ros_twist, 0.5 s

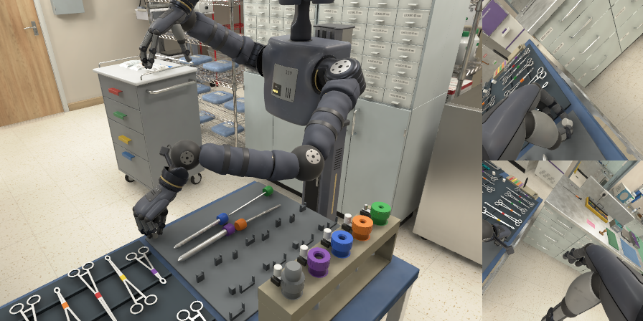R 541 6 393, 0 0 -100, 100 0 0, 96, tips 15 -12 123, 21 106 124, 4 106 125, -13 107 122, -28 104 102. L 724 214 26, 0 0 -100, -100 5 0, 3, tips 15 -33 124, 16 -57 125, 7 -44 67, -9 -40 59, -21 -40 54. Base. Camera 924 927 590, -49 -74 -46, -83 56 -3

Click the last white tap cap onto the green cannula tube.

right_twist: {linear: {x: 0.000, y: 0.000, z: 0.000}, angular: {x: 0.00, y: 0.00, z: 0.00}}
right_gripper: {position: 0.096}
right_thumb: {thumb_x: 0.000, thumb_y: 0.000, thumb_z: 0.000}
right_index: {index_x: 0.000, index_y: 0.000, index_z: 0.000}
right_middle: {middle_x: 0.000, middle_y: 0.000, middle_z: 0.000}
right_ring: {ring_x: 0.000, ring_y: 0.000, ring_z: 0.000}
right_little: {little_x: 0.000, little_y: 0.000, little_z: 0.000}
left_twist: {linear: {x: -0.139, y: 0.129, z: 0.099}, angular: {x: 0.00, y: 0.00, z: 0.00}}
left_gripper: {position: 0.000}
left_thumb: {thumb_x: 0.000, thumb_y: 0.000, thumb_z: 0.000}
left_index: {index_x: 0.000, index_y: 0.000, index_z: 0.000}
left_middle: {middle_x: 0.000, middle_y: 0.000, middle_z: -0.006}
left_ring: {ring_x: -0.002, ring_y: -0.002, ring_z: -0.004}
left_little: {little_x: -0.001, little_y: -0.002, little_z: -0.004}
cmd_vel: {linear: {x: 0.000, y: 0.000}, angular: {z: 0.000}}
